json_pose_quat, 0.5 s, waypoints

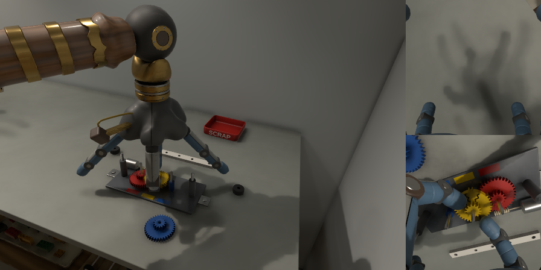R 501 -584 32, 0 0 -100, 90 43 0, 32, tips 0 -26 163, 146 0 158, 0 26 163, -145 0 159. L 516 76 135, -13 -71 -69, -94 -12 31, 195, tips 0 110 179, 110 0 179, 0 -110 179, -110 0 179. Base. Camera 142 -796 374, 82 26 -50, 34 -94 6
{"right": {"position": [0.501, -0.584, 0.032], "rotation": [0.002, -0.532, -0.847, -0.001], "gripper": 0.032, "thumb": [0.000, -0.026, 0.163], "index": [0.146, 0.000, 0.158], "middle": [0.000, 0.026, 0.163], "ring": [-0.145, 0.000, 0.159]}, "left": {"position": [0.516, 0.076, 0.135], "rotation": [0.352, 0.726, -0.562, 0.180], "gripper": 0.195, "thumb": [0.000, 0.110, 0.179], "index": [0.110, 0.000, 0.179], "middle": [0.000, -0.110, 0.179], "ring": [-0.110, 0.000, 0.179]}, "base": [0.000, 0.000, 0.000]}

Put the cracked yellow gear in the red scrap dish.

{"right": {"position": [0.501, -0.584, 0.033], "rotation": [0.003, -0.536, -0.844, -0.002], "gripper": 0.020, "thumb": [0.000, -0.018, 0.163], "middle": [0.000, 0.019, 0.163], "ring": [-0.147, 0.000, 0.157]}, "left": {"position": [0.516, 0.075, 0.134], "rotation": [0.351, 0.727, -0.563, 0.179]}}
